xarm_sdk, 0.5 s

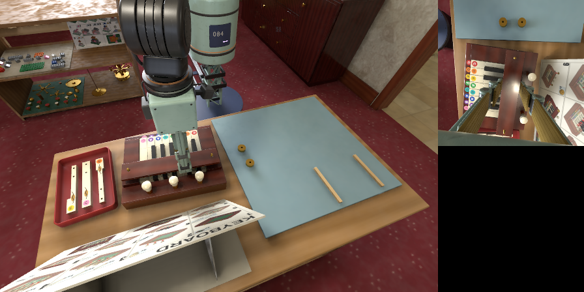R 904 -386 863, 0 0 -100, 99 -10 0, 51. Camera 1247 -414 1332, -58 23 -78, 33 94 2
arm.set_servo_cartesian([903.6, -385.9, 863.2, -179.9, 0.3, 84.1])
arm.set_gripper_position(245)

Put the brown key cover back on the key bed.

arm.set_servo_cartesian([903.6, -385.9, 860.5, -180.2, 0.2, 83.6])
arm.set_gripper_position(309)
